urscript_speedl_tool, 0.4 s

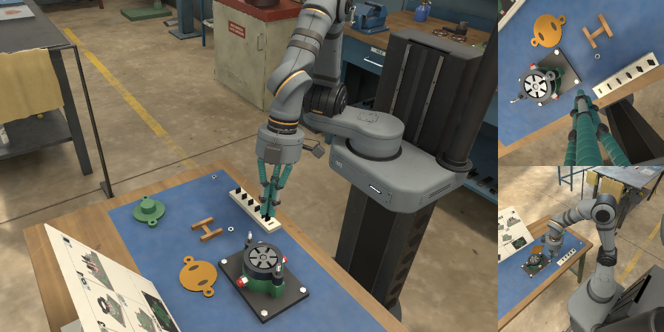R 58 616 679, -10 97 -20, -68 8 73, 8. Base. Camera 1580, 1 59 81, 100 -2 0

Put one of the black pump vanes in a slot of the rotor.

speedl(in_tool([0.203, -0.138, -0.024, 0.00, -0.09, -0.60]), a=5)
rq_move(255)
set_base([0.000, 0.000, 0.000])
